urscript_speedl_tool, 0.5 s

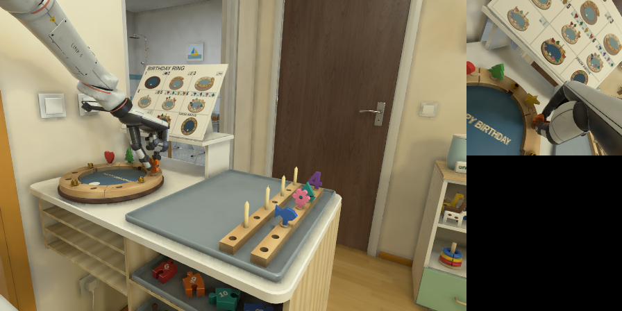R -256 243 847, 17 99 -3, 55 -7 83, 0, tips 22 54 176, 23 80 178, 10 64 90, -14 61 80, -31 60 72. Base. Camera 326, 1 24 97, 100 -4 0

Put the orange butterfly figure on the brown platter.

speedl(in_tool([0.003, -0.002, 0.013, 0.00, 0.00, 0.00]), a=5)
rq_move(255)
set_thumb([0.000, 0.000, 0.000])
set_index([0.000, 0.000, 0.000])
set_middle([0.000, 0.000, 0.000])
set_ring([0.000, 0.000, 0.000])
set_little([0.000, 0.000, 0.000])
set_base([0.000, 0.000, 0.000])
